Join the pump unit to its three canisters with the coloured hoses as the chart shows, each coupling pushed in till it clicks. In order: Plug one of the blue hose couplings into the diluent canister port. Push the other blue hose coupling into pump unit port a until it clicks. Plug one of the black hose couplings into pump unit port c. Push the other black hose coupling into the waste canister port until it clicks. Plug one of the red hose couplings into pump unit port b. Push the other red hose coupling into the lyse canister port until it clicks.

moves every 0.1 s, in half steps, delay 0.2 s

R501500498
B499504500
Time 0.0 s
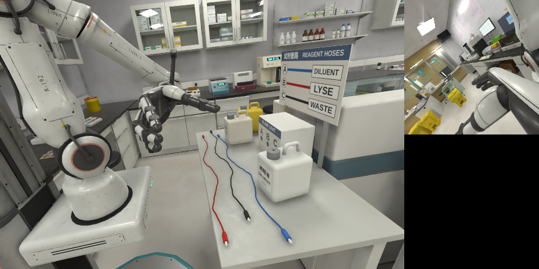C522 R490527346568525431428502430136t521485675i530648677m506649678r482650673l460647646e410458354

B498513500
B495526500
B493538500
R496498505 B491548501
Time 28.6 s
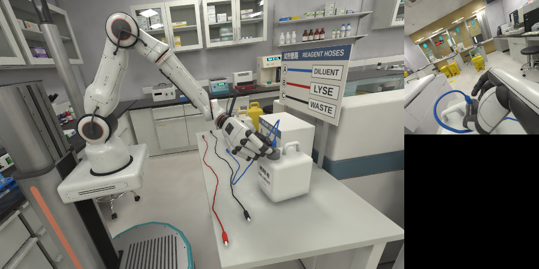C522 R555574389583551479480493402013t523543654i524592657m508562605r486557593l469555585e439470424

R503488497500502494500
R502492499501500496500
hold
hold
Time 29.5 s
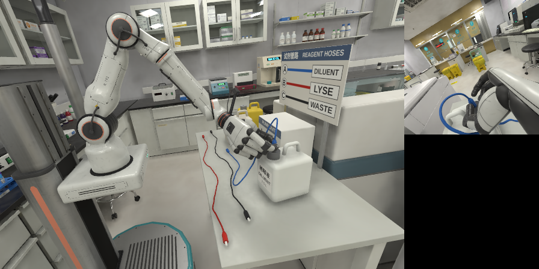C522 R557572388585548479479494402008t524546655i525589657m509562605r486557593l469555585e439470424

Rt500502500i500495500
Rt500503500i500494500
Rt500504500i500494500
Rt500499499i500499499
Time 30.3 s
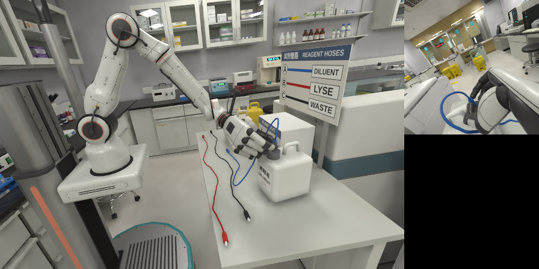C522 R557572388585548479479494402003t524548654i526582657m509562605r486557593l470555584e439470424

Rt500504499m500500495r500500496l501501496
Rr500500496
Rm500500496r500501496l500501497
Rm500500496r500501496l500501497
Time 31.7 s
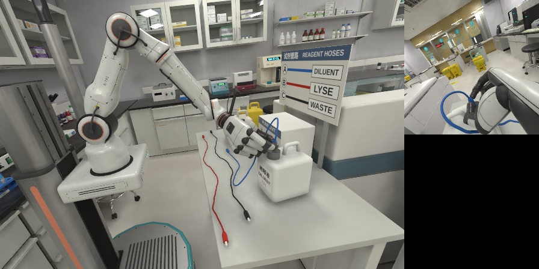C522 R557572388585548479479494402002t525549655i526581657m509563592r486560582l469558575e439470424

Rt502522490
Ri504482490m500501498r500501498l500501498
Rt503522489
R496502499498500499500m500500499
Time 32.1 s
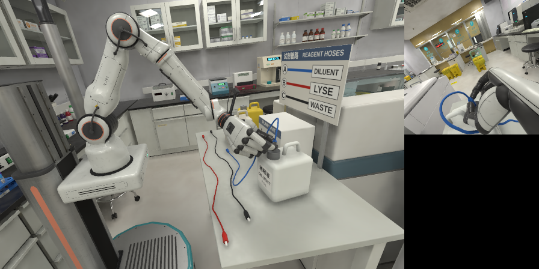C522 R557572388585548479479494402001t525549655i526579656m509564591r486561581l469559573e439470424

R494508498494500500500
R494512498493500502500
R494516500493500502500
R492520500493500502500
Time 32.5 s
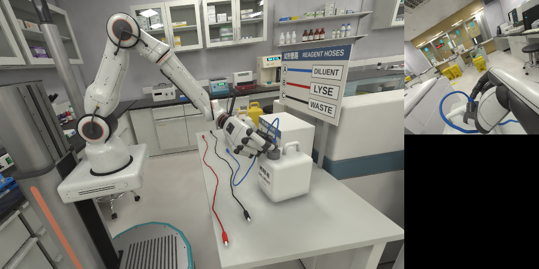C522 R556572388585547477479491403001t527549655i526579656m509564589r486561580l469559573e441471425

R492522498493500504500
R492522498495500503500
R494524498498500501500
R494520498
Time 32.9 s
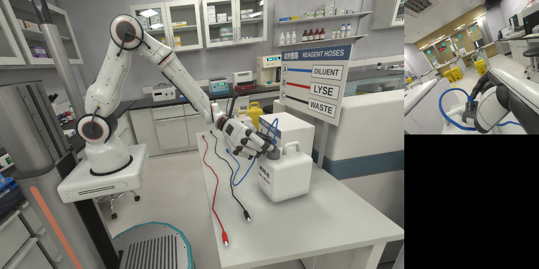C522 R556573388585547475479486403001t529549655i526579655m509564589r486561580l469559573e443473425

R492522498
R492524498
R492524498
R495524496
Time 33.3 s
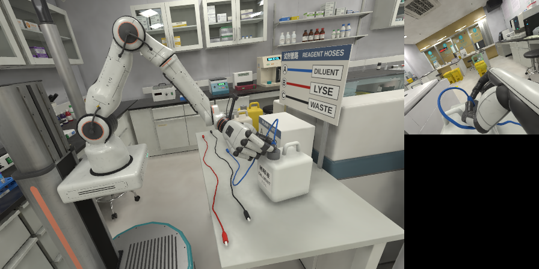C522 R556574388585546475479486403001t531549655i526579655m509564589r486561580l469559573e443473426

hold
hold
R501500498500500500500
R497506497502500501500
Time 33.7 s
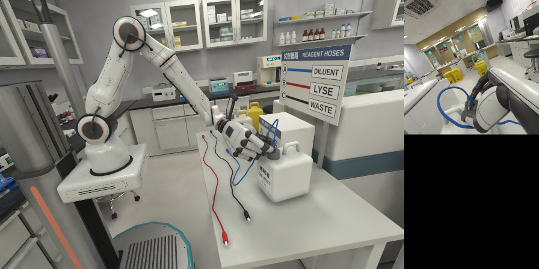C522 R556575388585546475479486403000t531550655i526579655m509564589r486561580l469559573e444473426

R495514496504500501500
R493512496504502501500
R493508496504502499500
R495506496504500499500
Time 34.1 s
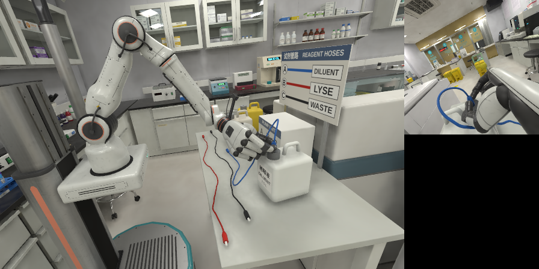C522 R556574388585547476479487403001t531550655i526579656m509564589r486561580l469559573e443473426

R495504496
R495502496502500501500
hold
R495502496502500501500
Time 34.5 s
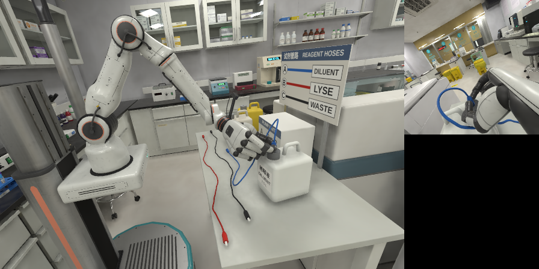C522 R556574388585547476479489403001t530550655i526579656m509564589r486561580l469559573e442472425

hold
hold
R498498499500500500500
hold
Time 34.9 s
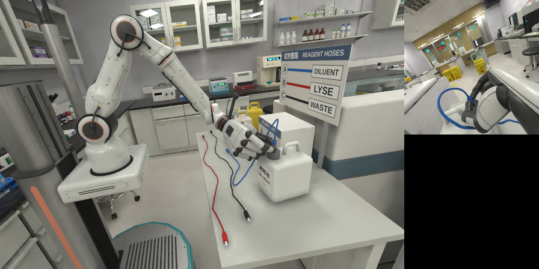C522 R556574388585547477479490403001t530549655i526579656m509564589r486561580l469559573e442472425

Ri504481489r500501499
hold
hold
R498498499
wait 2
Rt499515493i503486493
Rt500505498i501496498
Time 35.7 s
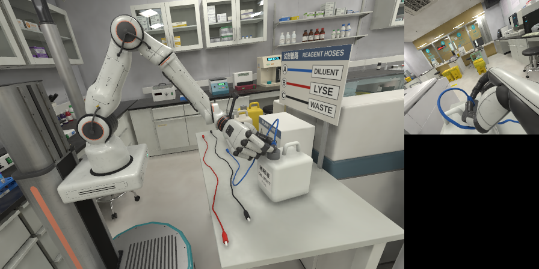C522 R556574388585547476479489403001t530550655i526579656m509564589r486561579l469559573e442472425

Rt500499500i500501500
Rt500499500i499501500
Rt500498500i500502500
Rt500498500i500502500
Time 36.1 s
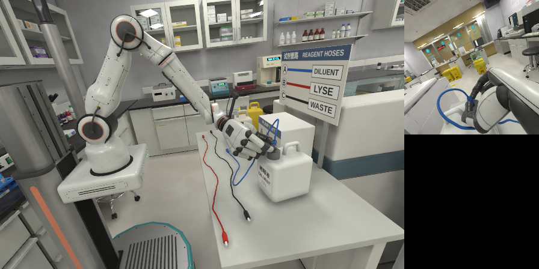C522 R556574388585547476479489403004t530548656i526581656m509564589r486561579l469559573e442472425

Rt499494500i499508499m500499503r500499502l500499502
Rt496493500i498508500m500499508r500496505l501497504
Rt496496499i499506500m500499508r500497509l501497508
Rt497501499m500500509r500500507l501499505
Rt498502499m500500508r500499505l501500503
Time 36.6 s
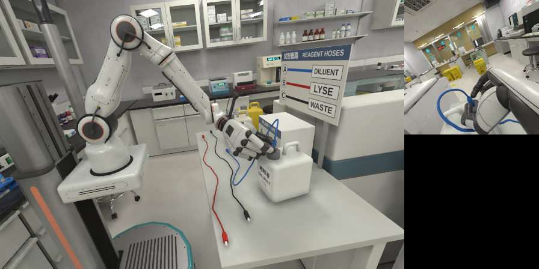C522 R556574388585547477479489403014t527541655i525589656m509563596r486558585l469557577e442472425

Rm500500503r500500503l500500502
Rt499501500m500500503r500500503l500500502
Rm500500502r500500503l500500502
Rr500500503l501500502
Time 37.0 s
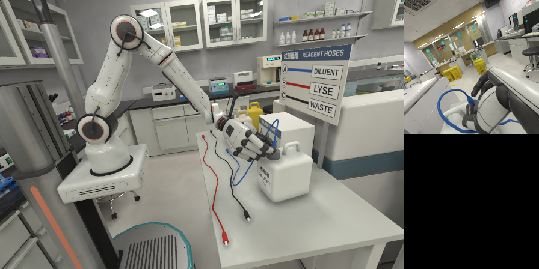C522 R556574388585547477479489403012t525543654i525590656m509562602r486558590l469556581e442472425

R492496500t500499500i500501500m500500502r500499502l501500502
R473490507499494502500r500499502
R453484517498486506500l500499501
R445476536497478511500l500499501
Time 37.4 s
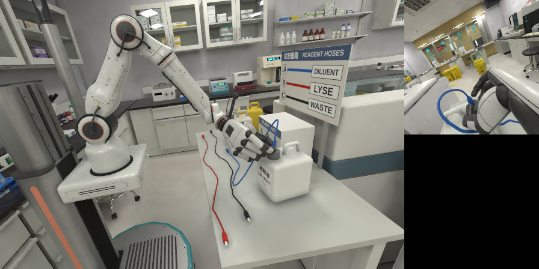C522 R554573389585548478481489402012t525543654i525591656m509562605r486557593l470556583e439471425

R449474552495472517500
R461480559496468520500
R473488561496468520500
R482492559496468520500
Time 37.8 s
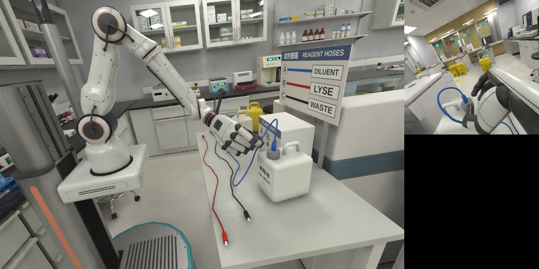C522 R543569400582557493501485401013t525542654i525591656m509562605r486557594l469556584e423463424

R486496561496468520500
R490500560494466519500
R494504557495466517500
R494506557497466516500
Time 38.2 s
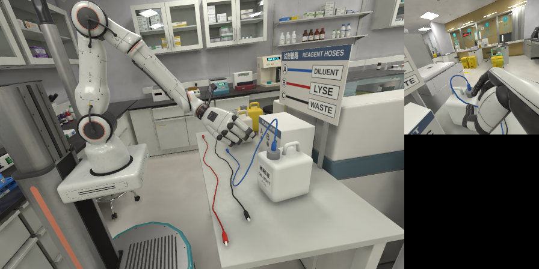C522 R540569414573568508527483405013t525542654i525591656m509562605r486557594l469556584e413460422

R494508555498466514500
R496512555498464514500
R497514551498464514500
R496514549497464511500
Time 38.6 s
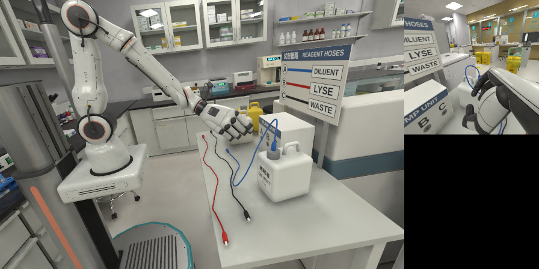C522 R538572426563575521548484414013t525542654i525591656m509562605r486557594l469556584e409459421

R496516549497464510500
R496520549499464510500
R496520547499464510500
R494520540500466508500
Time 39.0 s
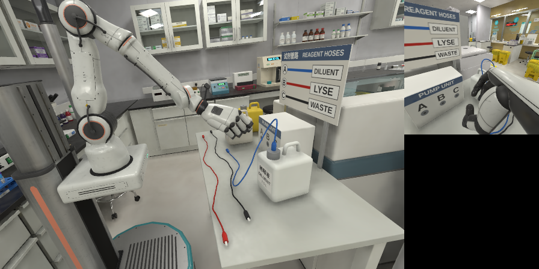C522 R537576438549581533570486430013t525542654i525591656m509562605r486557594l469556584e409459421

R494520534500470506500
R493522529500474506500
R494520527501476504500
R494518525501478502500
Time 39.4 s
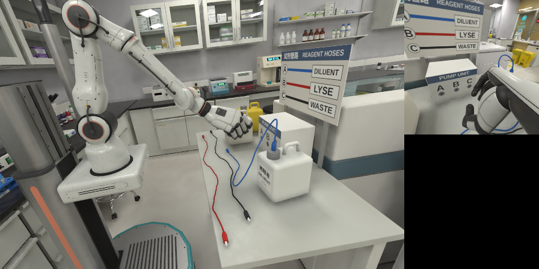C522 R535581447534584542586490450013t525542654i525591656m509562605r486557594l469556584e412460421

R494520525501478504500
R494522525501478504500
R494526527501476504500
R491532529501472502500
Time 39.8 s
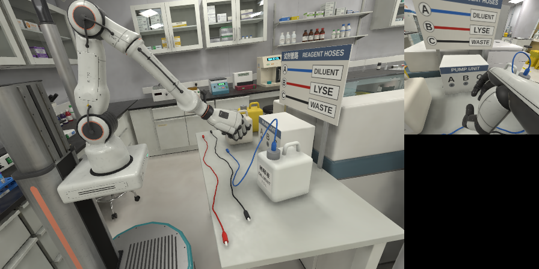C522 R533586453524585546593493465013t525542654i525591656m509562605r486557594l469556584e417461421

R488540532501468502500
R485550535501466504500
R484562539500464506500
R485568537503466505500
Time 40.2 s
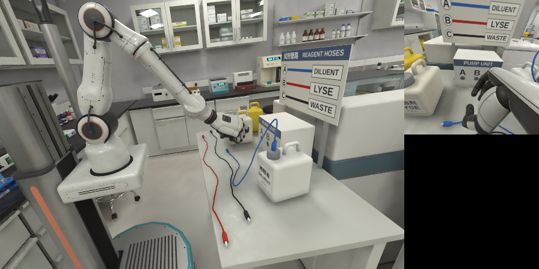C522 R530594461511586549599495486013t525542654i525591656m509562605r486557594l469556584e427464421

R487566530503472503500
R490558520501480502500
R494546513499488502500
R498530508502494501500
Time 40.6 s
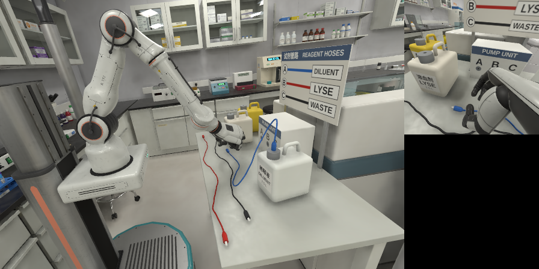C522 R526610469495587550599499511013t525542654i525591656m509562605r486557594l469556584e441471422

R499514504502498501500
R498504499500500500500
hold
hold
